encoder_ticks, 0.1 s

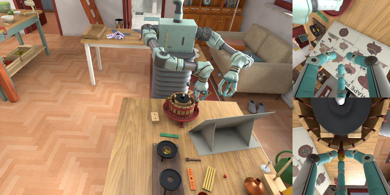R joints 82 -12 -96 78 113 -101 -28, 420 166 160, 1 0 -100, -87 49 -1, 23, tips 0 -19 146, 17 10 146, -17 10 147. L joints 27 61 -17 126 92 -89 39, 490 302 259, 56 -33 -76, -66 38 -65, 30, tips 0 23 146, 20 -12 147, -20 -12 146. Torso joints 421. Base. Camera 1449 -179 940, -79 -2 -61, -4 100 3
2976,1913,954,2938,3338,895,1730,23,0,-19,146,17,10,146,-17,10,147,2352,2743,1850,3481,3096,1033,2492,30,0,23,146,20,-12,147,-20,-12,146,421,0,0,2048

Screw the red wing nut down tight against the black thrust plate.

2985,1913,956,2942,3347,891,1734,24,0,-19,146,17,10,146,-17,10,147,2361,2752,1847,3474,3112,1026,2501,33,0,27,146,24,-14,147,-24,-14,146,421,0,0,2048
